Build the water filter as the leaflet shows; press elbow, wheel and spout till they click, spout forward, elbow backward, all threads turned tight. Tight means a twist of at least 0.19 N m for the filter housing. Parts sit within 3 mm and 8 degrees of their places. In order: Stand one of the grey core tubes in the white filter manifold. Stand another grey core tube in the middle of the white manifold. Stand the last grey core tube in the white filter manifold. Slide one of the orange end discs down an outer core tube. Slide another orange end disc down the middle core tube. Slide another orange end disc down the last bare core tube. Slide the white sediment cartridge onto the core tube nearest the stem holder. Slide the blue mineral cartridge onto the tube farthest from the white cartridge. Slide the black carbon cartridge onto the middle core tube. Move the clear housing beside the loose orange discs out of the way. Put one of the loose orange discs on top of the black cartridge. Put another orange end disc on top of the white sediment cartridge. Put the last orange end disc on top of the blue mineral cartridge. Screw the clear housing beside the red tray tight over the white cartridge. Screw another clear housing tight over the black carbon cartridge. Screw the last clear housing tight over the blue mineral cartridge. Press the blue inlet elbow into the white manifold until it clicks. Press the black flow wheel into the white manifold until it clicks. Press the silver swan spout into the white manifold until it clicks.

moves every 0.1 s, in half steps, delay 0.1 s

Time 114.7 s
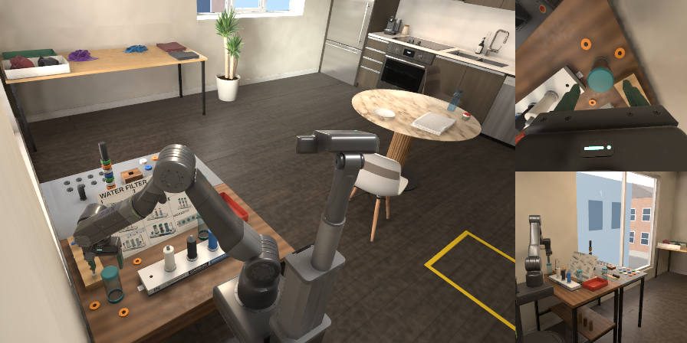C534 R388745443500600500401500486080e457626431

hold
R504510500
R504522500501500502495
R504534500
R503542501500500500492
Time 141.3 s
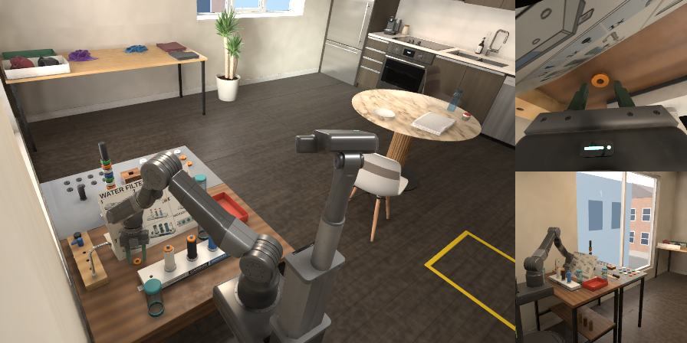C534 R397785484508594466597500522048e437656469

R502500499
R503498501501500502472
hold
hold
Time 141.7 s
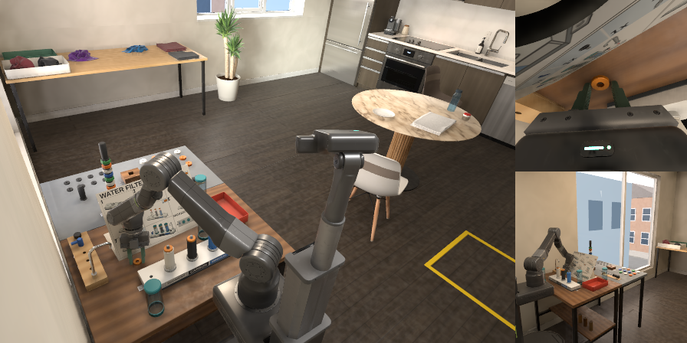C534 R397786484508594467598500522033e436656469

R502498499
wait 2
R502480499
R507458501
R530428505
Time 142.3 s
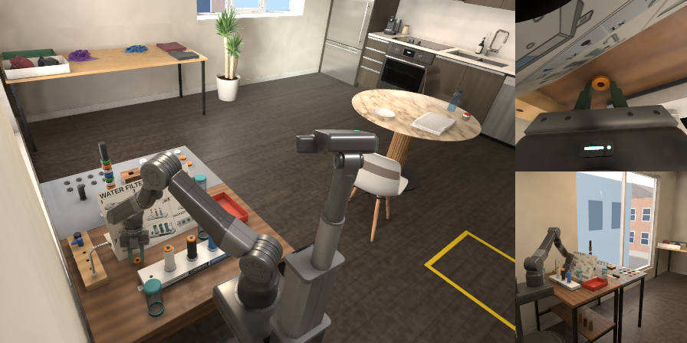C534 R396784484507594467597500522033e437655469

R557406511
R583400518500498500500
R603408522499496498500
R616418524499496498500
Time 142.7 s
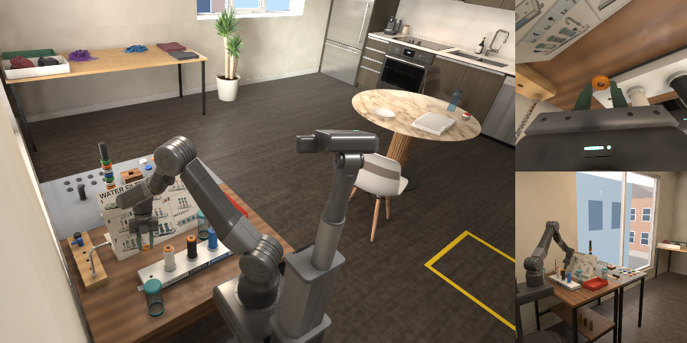C534 R410765487507594467597501523033e449640468

R623426525499496498500
R625432526499494498500
R626436528
R628438527501496497500
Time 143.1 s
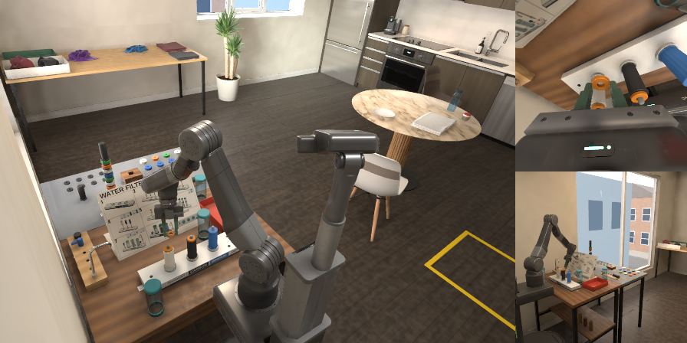C534 R436749492508594467597501526033e469624467

R628440527501496497500
R628448527500494500500
R620460524
R598486520499496498500
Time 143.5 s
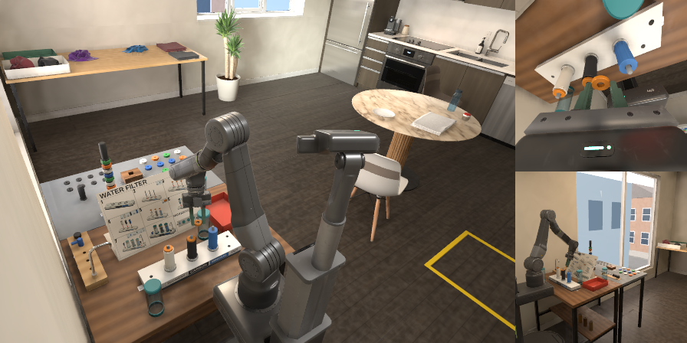C534 R463738498509594467596501529033e488614465

R568510515
R536524509501498497500
R513524503
R502516499
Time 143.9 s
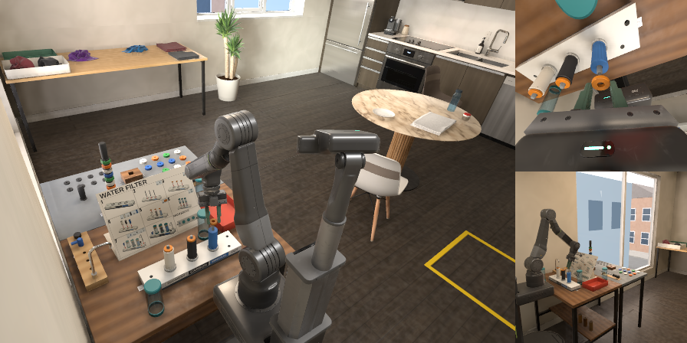C534 R475740501510594467595500530033e495613466

hold
R501502497
hold
R500500500
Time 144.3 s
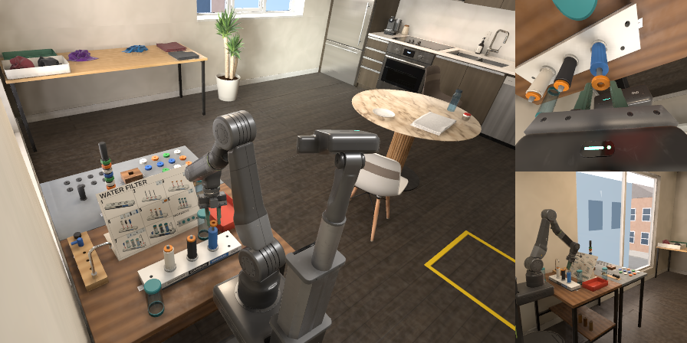C534 R475741501510594467595500531033e493614467

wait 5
R501500497
hold
hold
hold
R499504498
R497510499
